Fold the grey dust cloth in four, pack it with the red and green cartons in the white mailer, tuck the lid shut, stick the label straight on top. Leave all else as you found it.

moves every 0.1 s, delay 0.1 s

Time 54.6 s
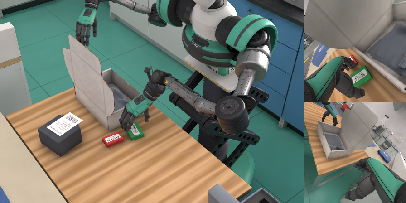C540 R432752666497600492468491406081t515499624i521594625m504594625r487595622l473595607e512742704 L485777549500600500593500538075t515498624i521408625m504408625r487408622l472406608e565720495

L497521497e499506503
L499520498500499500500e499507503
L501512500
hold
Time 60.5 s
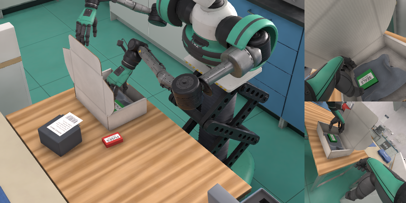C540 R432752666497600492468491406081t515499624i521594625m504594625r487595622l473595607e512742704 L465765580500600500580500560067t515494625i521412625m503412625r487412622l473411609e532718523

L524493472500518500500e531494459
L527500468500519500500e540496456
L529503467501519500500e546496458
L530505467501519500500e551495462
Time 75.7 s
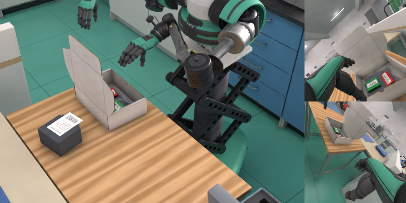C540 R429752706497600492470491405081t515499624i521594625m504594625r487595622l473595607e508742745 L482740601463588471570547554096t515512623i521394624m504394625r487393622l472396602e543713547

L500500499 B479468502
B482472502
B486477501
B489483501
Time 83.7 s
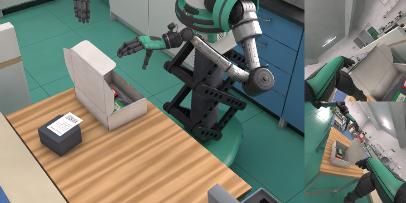C540 R427730675493595470519471406096t515488623i521606624m504607625r487606622l473601604e478729760 L484722575439577481578563508096t515512623i521396625m504394626r487393622l472396602e604740566

R500485465495490503500 L500491478494518500500
R500484465495490503500 L500492477494518500500
R499484465495491503500 L501491476494518501500e504476492
R499485464495491503500 L501490475495517501500e493496496
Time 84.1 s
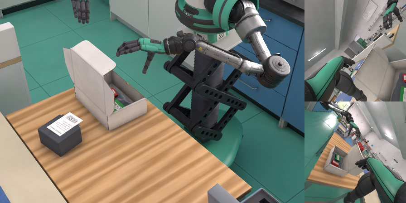C540 R427724660494593463533467412096t515488623i521606624m504607625r487606622l473601604e469725753 L484718567436577491577561481096t515512623i521396625m504394626r487393622l472396602e613723559

R500485464495491503500 L500491476495518500500e482509497
R500485464495491503500 L499492477494519500500
R500484465495491503500 L498491479493519500500
R500485465495491503500 L496493481493518500500
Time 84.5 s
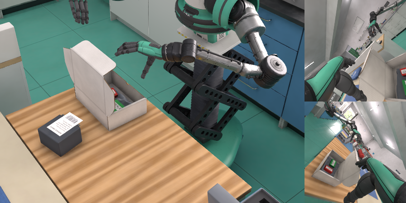C540 R427717645496590457546463419096t515488623i521606624m504607625r487606622l473601604e460726737 L485713557435576501568559456096t515512623i521396625m504394626r487393622l472396602e607724557

R498487465495491503500 L490496484493518500500
R494490466495490503500 L485499487493518500500
R489495467494488504500 L479502489493518500500
R485500468493486505500 L476503491494518499500
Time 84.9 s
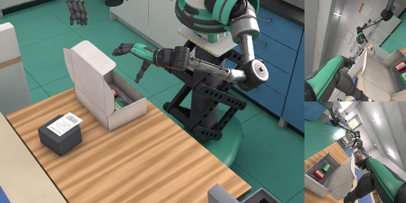C540 R426712629499587451559460429096t515488623i521606624m504607625r487606622l473601604e455724720 L481711550436576511553554434096t515512623i521396625m504394626r487393622l472396602e589726556

R483504468493486505500 L474504492493517499500
R483507468493486505500 L474505492493517500500
R488511470494488505500 L474508496493517500500
R493515471495491504500 L474511501493516499500
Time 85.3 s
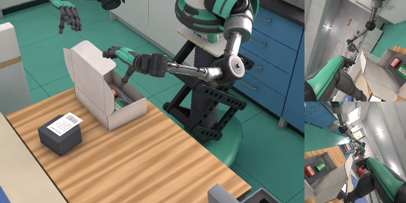C540 R419714614506581442576458450096t515488623i521606624m504607625r487606622l473601604e453715697 L469714546441578522530546416096t515512623i521396625m504394626r487393622l472396602e562716558

R501519473498495502500 L473518510495510499500
R507519475 L474522516
R507513485 L484517511500500500500
hold
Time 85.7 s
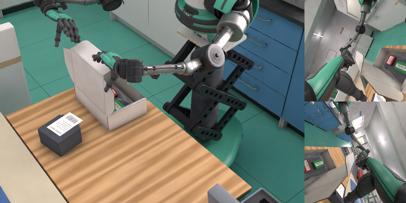C540 R419721604509580440580459457096t515488623i521606624m504607625r487606622l473601604e455713689 L459721550445580525519541411096t515512623i521396625m504394626r487393622l472396602e551712562

hold
R500499501
hold
hold
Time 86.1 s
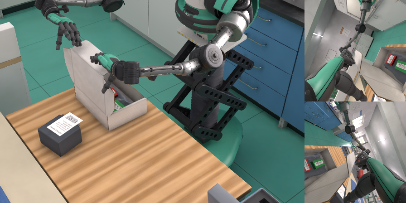C540 R420722602508580440580459457096t515488623i521606624m504607625r487606622l473601604e455714689 L458722551445580525519541411096t515512623i521396625m504394626r487393622l472396602e551712563

R502511499 L500511503499499499500
R505521498501501500500 L500521506
R505522499502502500500 L501522505500498498500
R504516500502503499500 L501517503501497498500
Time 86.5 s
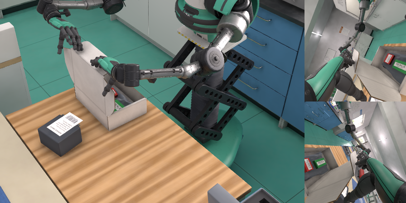C540 R421728602508580441580460455096t515488623i521606624m504607625r487606622l473601604e456717690 L458727553445580524520540411096t515512623i520394624m504394626r487393622l472396602e552715563

R504513502502505498500 L502516504501495497500i501500500
R505512502503508497500 L502515506501493496500e517514496
R506512503502510495500i500499500m500499500e503520521 L503515507503489496500m500502500
R506513502501513493500 L503515507505487497500t501500500i502501500m501504501
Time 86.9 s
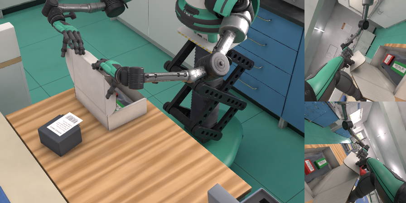C540 R423731603505581442574458447096t514488623i521607624m503609624r487606622l473601604e457723694 L460731554446581522529543414096t514513623i520394624m503390624r487393622l472396602e557720562

R507512501501515493500t502500500m501496501 L502515507506485497500
R507511500501515493500 L500513507506484496500t504500500m500507502
R507510498501514493500t505500500m501494502 L499513508506485495500m500508503
R508510496502514493500m501493502 L498512509505486495500t505500501m499509503
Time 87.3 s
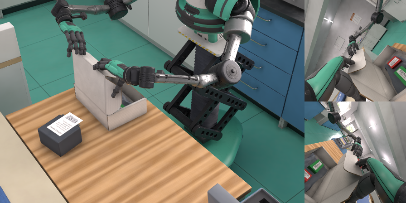C540 R426733604501580440558451435096t512488623i521606624m504610624r487606622l473601604e459732704 L462732557443580519546551427096t513512623i521396625m505389624r487393622l472396602e568729561

R509509495502512493500t506500501m501492503 L496511511505487495500m500510503
R509508494502511493500 L495510511506489495500i501497499m500512503
R509507491502508493500m501491503 L493510511505492495500t504500500i501496498m500512503
R508507490502505494500m501491503 L492509511505495496500i501495498m501512503
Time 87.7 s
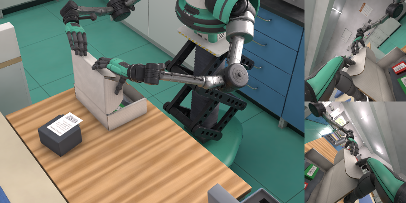C540 R430733603499580440541445427096t515487623i521606624m504609625r487606622l473602604e462738710 L462733561442579518558556441096t515512623i522397625m503390624r487393622l472396602e575733561

R507506489501502493500t504501500m501491502 L491509510506497496500m501512503
R505505490500499491500 L491508508508500496500t504498501i500495498m502512503
R502504492498497487500t506503501 L492507504512503497500
R499503495497496484500t506504501 L494505500515504498500t504496501i499495498m502510502
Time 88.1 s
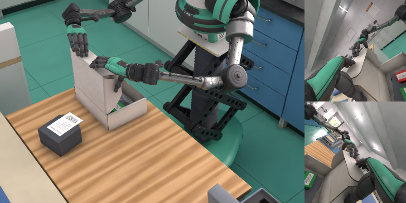C540 R433733600507578438533439428096t514486622i521606624m504604626r487606622l473602604e463739709 L459732564442577525559562448096t515515622i522396625m503394625r487393622l472396602e575735562

R497502496497497485500t506504501 L495505498515503498500t503495501i499498499
R496501497498498487500t505505501m501497501 L496504497513502497500t503495501
R496499497499498488500t505504501m500498501 L497502497511502497500i500499500m500507501
R495499498499498489500m499499501 L497502496511502497500t502497501m499506501
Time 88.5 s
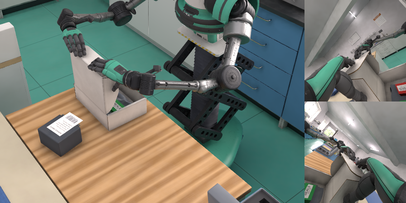C540 R432733599525572435523430432096t517489623i521606624m506603626r487606622l473602603e464740705 L458732564444571543558570459096t516512623i521397625m506396626r487393622l472396602e570736564

R495499498499499488500m499500500 L497502495511501496500t503497501
R495500498500499488500 L497502495511501496500
R496500498501499488500t501503500m499502499 L497502495512501495500t503496501m498505500
R496500497502498488500m499503499l499502499 L497502496511501494500t502496501m498504500
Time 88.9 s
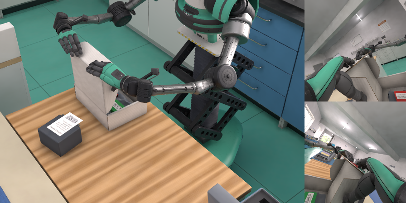C540 R430733599538566435513427433096t519489623i521606624m505603627r487606622l473602603e464739701 L457732562449566555560573469096t516512623i521394624m505397626r487393622l472396602e566736565

R497501495505497489500m500503499 L495503498509503491500t501497500m499501500
R499502493509495491500t501503501m500502499 L493504501506505489500m500499500
R502503493510494496500t500503501 L493505504501506489500t500498500m500495499
R503503494509494500500t499504501 L495505505498505491500m500495499
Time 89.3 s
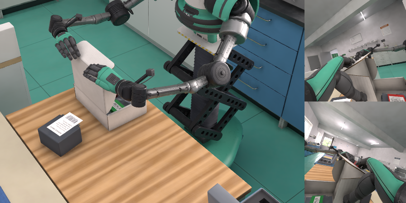C540 R429733597551566444507432427096t518489622i521606624m504606625r487606622l472604602e462735696 L456733562461565565568568473096t517510623i521392623m504399626r487393622l472396602e560732566

R503503496 L497504504497503495500t501497501i499504501m500496499
Rt498504501 Lt500497501i499506502
L499503502499501499500i499508503
Rt498504501i500497501 Lt499496501i499509503
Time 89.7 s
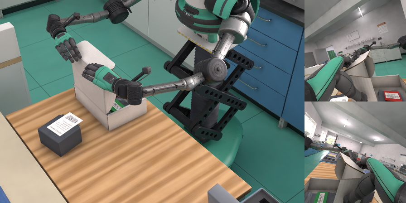C540 R430734597552569450510437423096t517489622i521608623m504606625r487606622l472604602e461730692 L456734563466569564571564469096t517511622i521389622m504394625r487393622l472396602e556728566

Rt498504501i500496502 L498504502i499510504
Rt497504501 Lt498496501i499511504
Ri500495501 Li499512504
Ri500495501 Li499512504
Ri500495501 Li499512504
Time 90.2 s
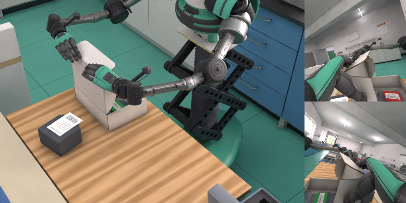C540 R430734597552569450510437423096t516489623i521607624m504606625r487606622l472604602e461730692 L456733563466569564570564469096t517511623i521390623m504394625r487393622l472396602e556728566

Rt497504500i500494502 Lt498496500i499513504
Ri500493502 Li499514504
Ri500491503 Lt497496500
Rt497503501i500488504 Lt497496501i500515504
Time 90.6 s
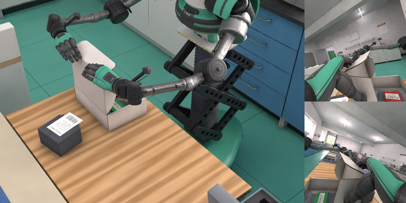C540 R430734597552569450510437423096t516490622i521607623m504606625r487606622l472604602e461731692 L455733563466568565570564469096t516511622i521391623m504394625r487393622l472396602e556728566

Ri499486504
R500502499501499501500t497504501 Li499515504
Ri499487503
Ri499487503 Li498515504
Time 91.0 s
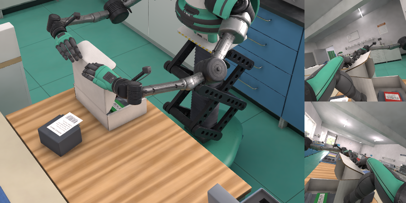C540 R431734597552569450510437423096t515489622i521604625m504606625r487606622l472604602e461730692 L455733563466568565570564469096t515511622i522393623m504394625r487393622l472396602e556728566

hold
R499504499 Li498516504
hold
hold
hold
Li498516504
hold
hold
hold
Li498516504
hold
hold
hold
Ri498487503 Li497516504
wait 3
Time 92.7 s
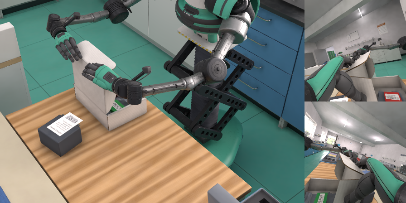C540 R431733597552569450510437423096t515489622i521604625m504606625r487606622l472604602e461730692 L455733563466568565570564469096t515511622i521393624m504394625r487393622l472396602e556728566

hold
Li499516504
Ri500487503
Lt499496501
hold
hold
hold
Rt499504501
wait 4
Lt499496500
hold
Lt499496501
hold
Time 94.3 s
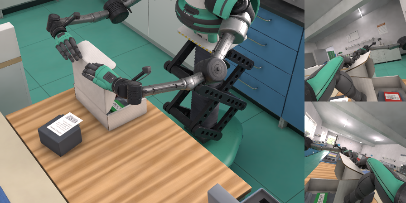C540 R431733597552569450510437423096t515489623i521604625m504606625r487606622l472604602e461730692 L456733563466568565570564469096t515510622i521393624m504394625r487393622l472396602e556728566

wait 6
Ri498488502 Lt499497500
hold
Lt499497501
R499504499501500500500i499487503 Lt499497501
Ri499488503 Lt499496501
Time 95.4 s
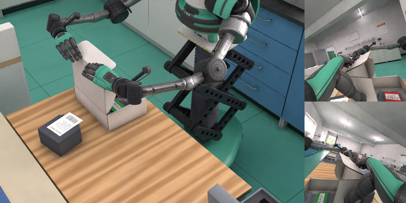C540 R431733596552569450510437423096t515489623i521604624m504606625r487606622l472604602e461730692 L456733563466568565570564469096t515511622i521393624m504394625r487393622l472396602e556728566

hold
hold
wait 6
R499504499501499501500 L499506501
R503506500500497504500 L501508504496503500500
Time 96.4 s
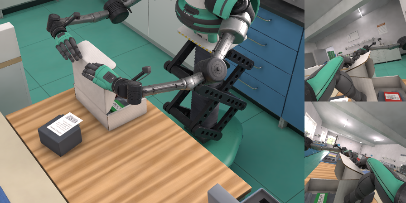C540 R431733596552569450510437423096t515489623i521603625m504606625r487606622l472604602e461730692 L455733563466568565570564469096t515510623i521393624m504394625r487393622l472396602e556728566

R508508502498495506500 L504510508494505502500
R511509506496494507500 L508511510494506504500
R513510508495494507500e502511512 L511513512494506506500e512509499
R515512509494494508500 L512514513493507508500
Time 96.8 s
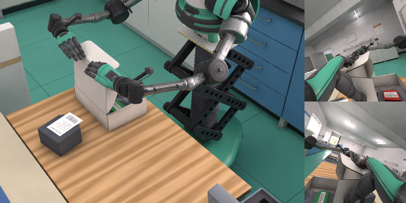C540 R433734598550570449518434427096t516489623i521604625m504606625r487606622l472604602e462732693 L458733565465570563565566462096t516511623i521393624m504394625r487393622l472396602e558730566

R516514511493493509500 L514516514493508509500
R516516511493492510500 L515518514492508509500
R515517510493492511500t497503500 L514518513492508508500
R515517510493492511500t496503500 L513519512491508508500
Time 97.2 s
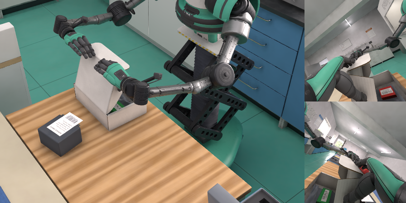C540 R440737603547570446533429437096t517489623i520603625m504606625r487606622l472604602e464738700 L465737570461569561550571451096t516511623i521394624m504394625r487393622l472396602e564735566

R515515510493492511500t496504500 L514517512491508509500t497496501
R515513511493492511500t496504501i501495501 L515515512491508510500
R515514511493492511500i501496501 L515515511491508510500t496496501i501506501
R513516510494492511500t497504501i501497501 L514517510491508509500i502505501
